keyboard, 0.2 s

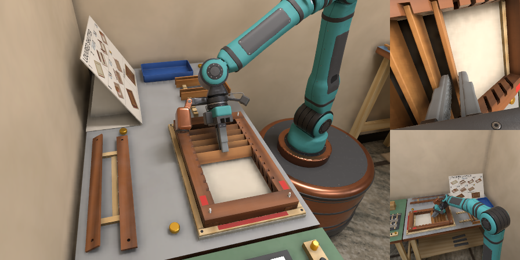R 95 561 624, 16 76 -63, 18 -65 -74, 12. Camera 607, 1 62 78, 100 -2 0

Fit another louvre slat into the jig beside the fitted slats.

> r1 w1 z8
